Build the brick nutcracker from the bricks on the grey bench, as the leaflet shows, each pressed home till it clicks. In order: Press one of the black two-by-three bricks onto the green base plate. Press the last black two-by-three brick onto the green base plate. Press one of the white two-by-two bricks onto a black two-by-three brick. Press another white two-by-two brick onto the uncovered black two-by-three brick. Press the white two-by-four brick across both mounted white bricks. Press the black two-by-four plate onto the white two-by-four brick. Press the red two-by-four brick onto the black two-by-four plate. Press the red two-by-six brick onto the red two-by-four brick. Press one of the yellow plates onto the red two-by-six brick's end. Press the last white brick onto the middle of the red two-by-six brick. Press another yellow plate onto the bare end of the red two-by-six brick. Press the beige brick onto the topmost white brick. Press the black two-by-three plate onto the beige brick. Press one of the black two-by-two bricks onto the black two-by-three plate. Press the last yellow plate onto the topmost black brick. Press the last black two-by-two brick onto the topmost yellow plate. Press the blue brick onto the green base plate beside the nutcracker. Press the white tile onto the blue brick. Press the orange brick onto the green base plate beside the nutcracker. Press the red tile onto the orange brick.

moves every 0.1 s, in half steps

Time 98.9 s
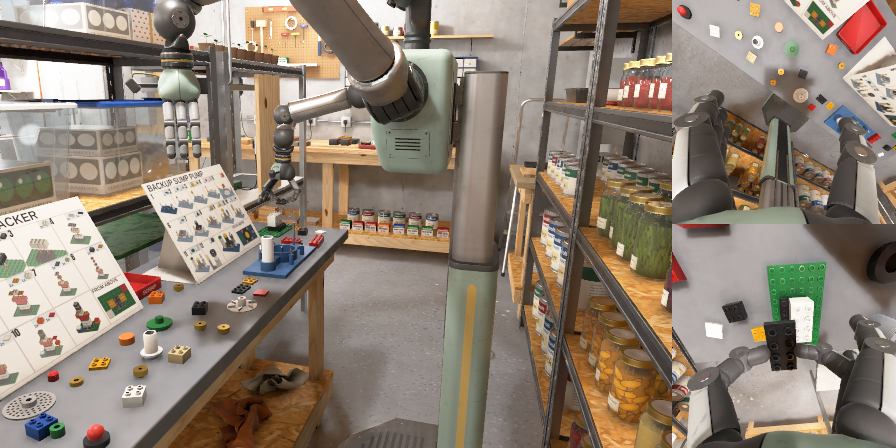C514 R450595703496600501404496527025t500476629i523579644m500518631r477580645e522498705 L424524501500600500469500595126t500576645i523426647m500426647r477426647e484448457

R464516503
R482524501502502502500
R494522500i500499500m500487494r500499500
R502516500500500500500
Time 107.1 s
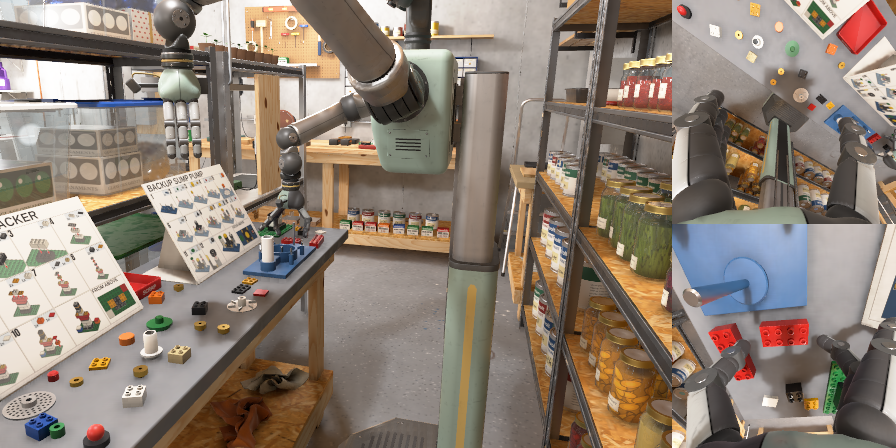C514 R464612659501600500404501528078t500451645i523602630m500547647r477603629e516509700 L424524501500600500469500595126t500576645i523426647m500426647r477426647e484448457

R500522500t500501500i500501499m500499500
R502522502t500504500m500495500
R504518500t500508500m500492500
R502510500t500511500m500495500
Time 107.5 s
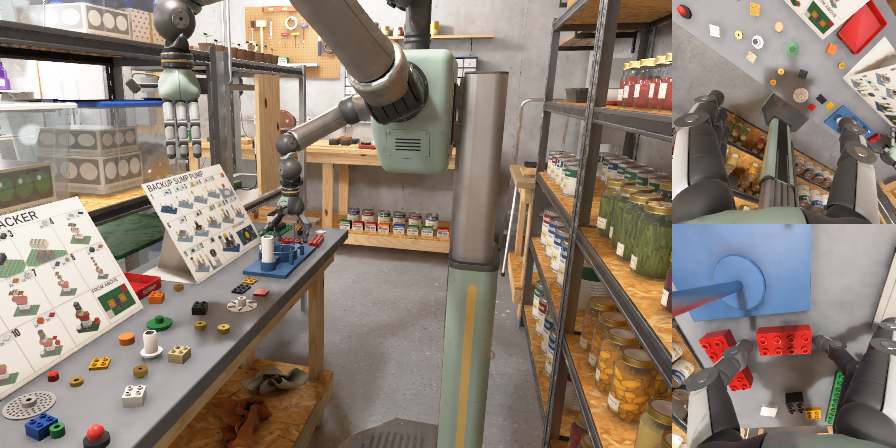C514 R464616659501600500404501528069t500455645i523601631m500541647r477603629e515511699 L424524501500600500469500595126t500576645i523426647m500426647r477426647e484448457

R502504500m500495500
Rt500499500m500499500
Rt500505499i500500499m500487498r500498502
Rt500516497i500498502m500472494r500495504
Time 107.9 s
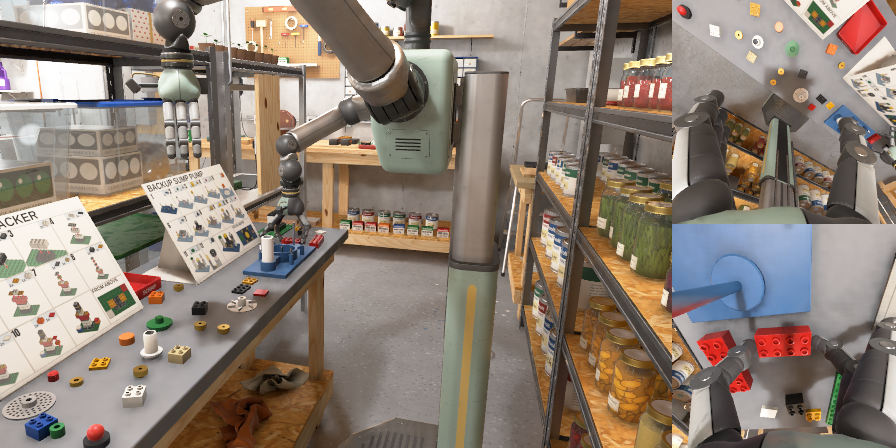C514 R464617659501600500404501528060t500459645i523600632m500537646r477602630e515512699 L424524501500600500469500595126t500576645i523426647m500426647r477426647e484448457

Rt500527493i500495504m500460486r500494505
Rt500525494i500494505m500464488r500494505
Rt500522495i500493505m500468491r500494505
R502496500t500516498i500493505m500476495r500494505
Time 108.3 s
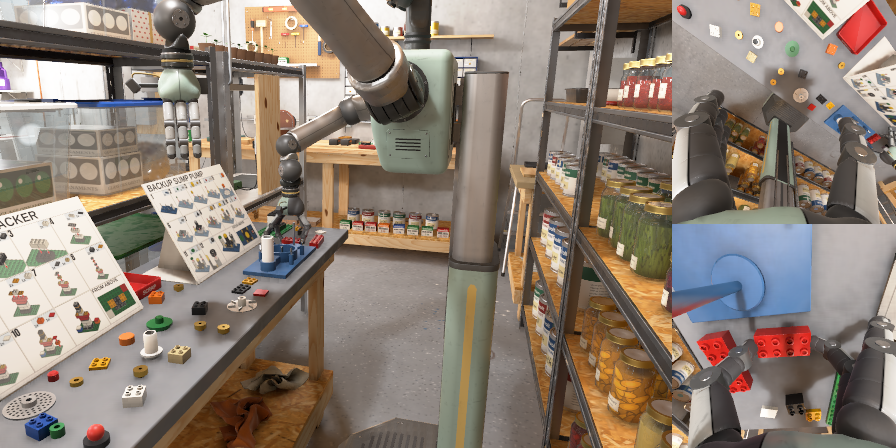C514 R464617659501600500404501528057t500461645i523593637m500536646r477595636e515512699 L424524501500600500469500595126t500576645i523426647m500426647r477426647e484448457

R502484500t500513498m500480496r500493505
R500470502t500515498i500495503m500477495r500496503
R500458504500494500500t500524495i500497502m500465489e502474506
R499452510500486500500t500529493i500497502m500459485r500498501e498468504
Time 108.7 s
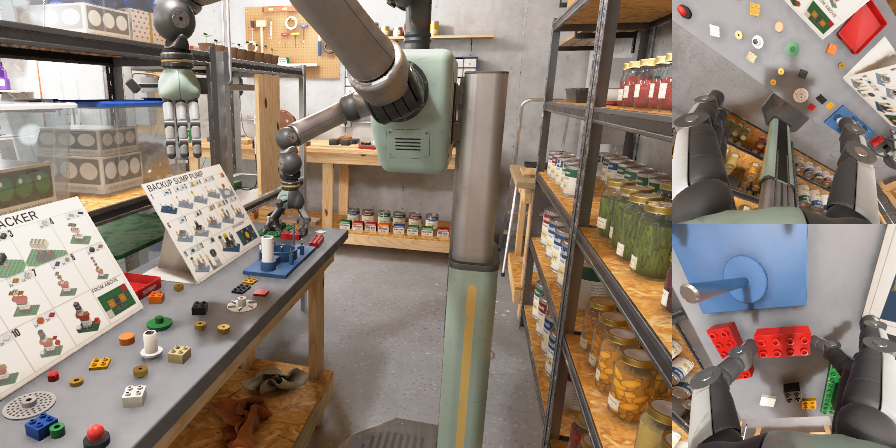C514 R463610660500600500403500525057t500461645i523588641m500536646r477590639e516509700 L424523501500600500469500595126t500576645i523426647m500426647r477426647e484448457

R492454527502472500500i500497502r500499501
R485462543502458500500i500498501m500458485
R480468552500450498500r500498501
R478474556500444498500
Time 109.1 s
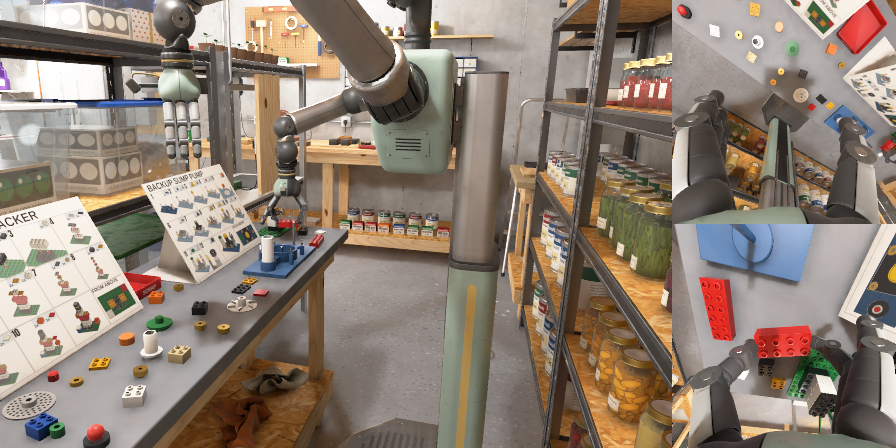C514 R459602669501600501400501492057t500461645i523585642m500536646r477588641e517503702 L424524501500600500469500595126t500576645i523426647m500426647r477426647e484448457

R476474556500438500500i500498501
R478476556500436500500r500497501
R480476556500436500500
R480478554502436500500i500498501r500496502e490476497
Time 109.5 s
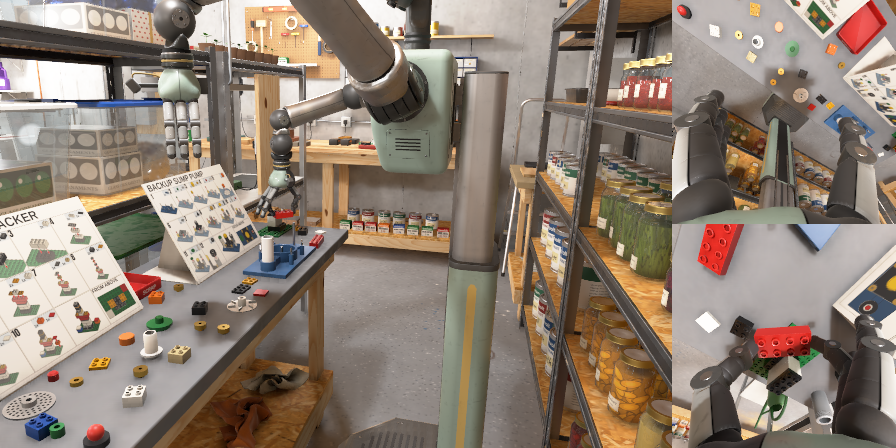C514 R454597682500600500415500447057t500461645i523584643m500536646r477584642e518498703 L424524501500600500469500595126t500576645i523426647m500426647r477426647e484448457

R480478554502438500500i500498501r500495503
R480480552502442500500
R481482549502446500500
R479482548500450500500
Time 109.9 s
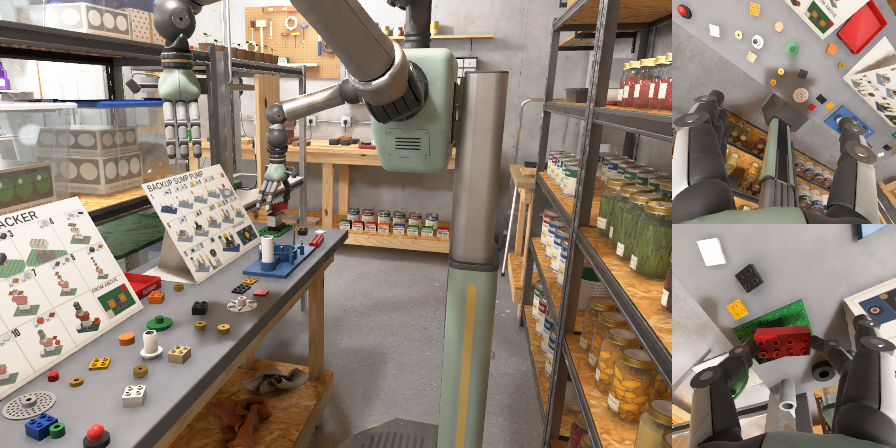C514 R449593693500600501446501416057t500461645i523582644m500536646r477580645e517494702 L424524501500600500469500595126t500576645i523426647m500426647r477426647e484447457

R483484545500458498500
R485486541502466500500
R486492535502472502500
R490500529500478500500
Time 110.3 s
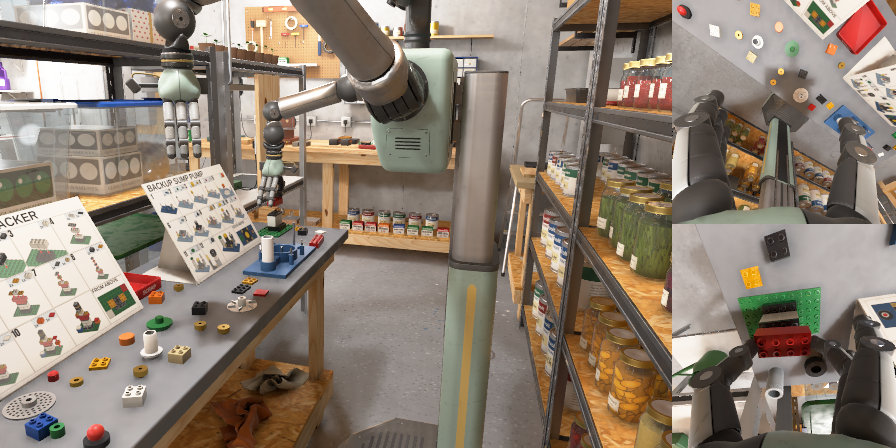C514 R445591702500600501469501405057t500461645i523582644m500536646r477580645e514492701 L424524501500600500469500595126t500576645i523426647m500426647r477426647e484447457

R495506516500488500500
R500512504
R504510500
R502504498
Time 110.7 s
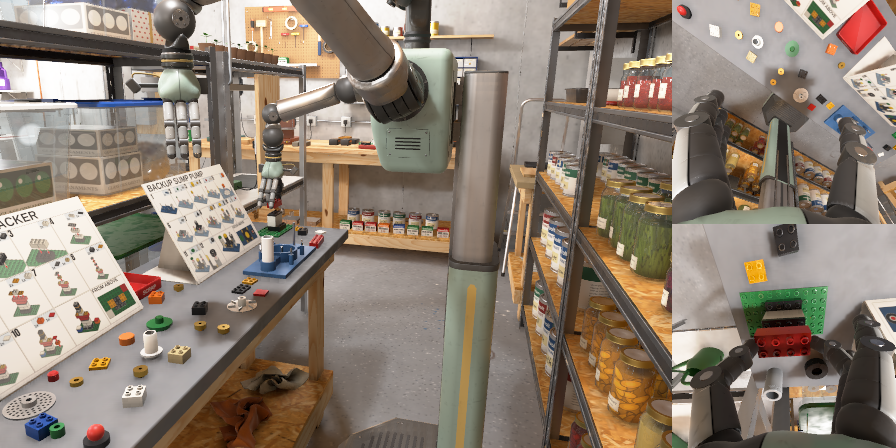C514 R444594703500600501472501404057t500461645i523582644m500536646r477580645e513493700 L424524501500600500469500595126t500576645i523426647m500426647r477426647e484447457

R502500498
hold
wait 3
R502504500
R504512500498500500500
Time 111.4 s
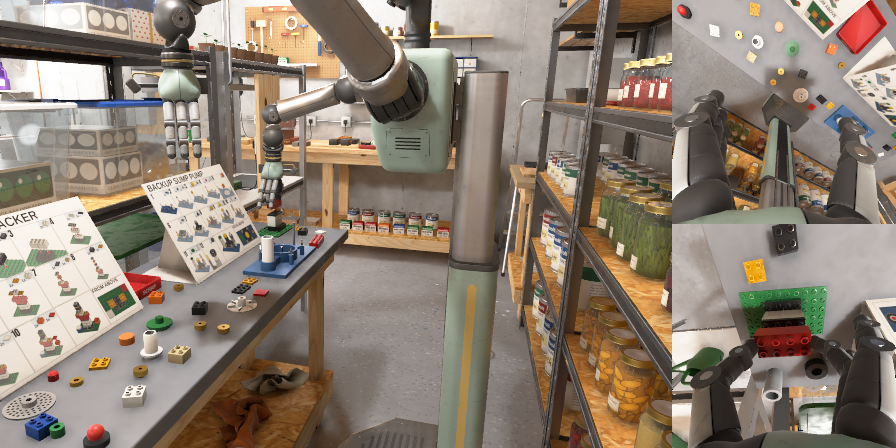C514 R444594703500600501472501404057t500461645i523582644m500536646r477580645e513494700 L424524501500600500469500595126t500576645i523426647m500426647r477426647e484447457

R504516500
R502516500
R502514500
R502510500
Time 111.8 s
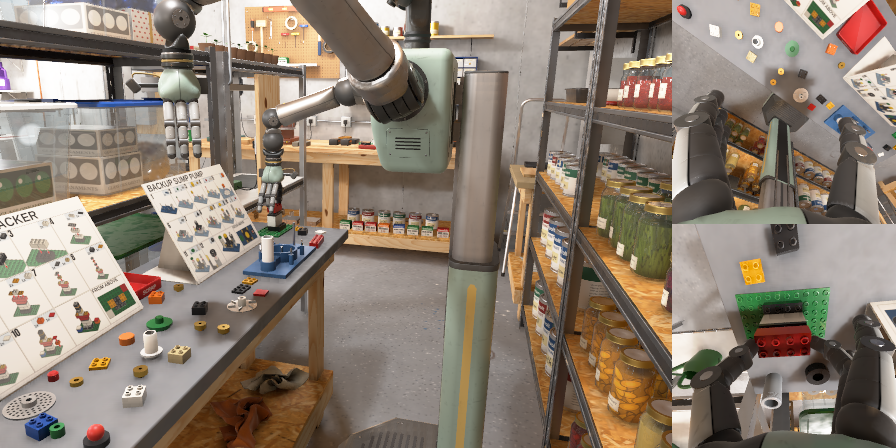C514 R444598703500600500472500404057t500461645i523582644m500536646r477580645e512496699 L424524501500600500469500595126t500576645i523426647m500426647r477426647e484447457

R504506500
R504508500
R506516502e490504495
R508526501500498498500 Le499496508
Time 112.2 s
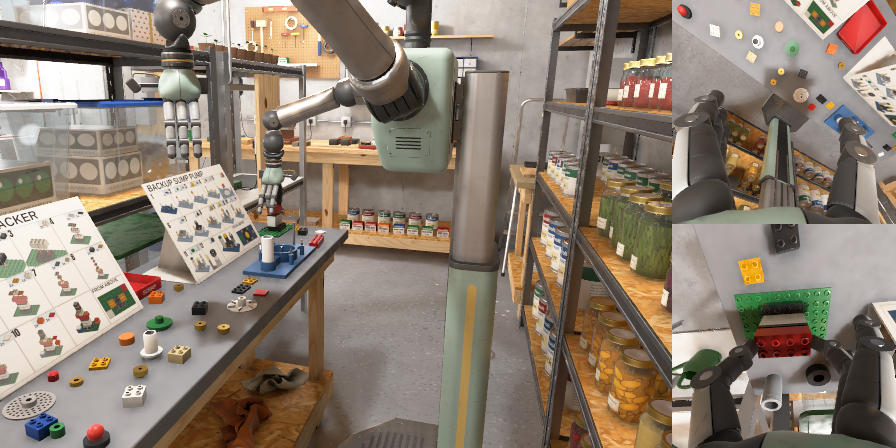C514 R444599703499600500472500404057t500461645i523582644m500536646r477580645e512496699 L425523501500600500469500595126t500576645i523426647m500426647r477426647e484447457

R510534503500498496500
R510536503500500496500e485514491
R510534503e487510493
hold
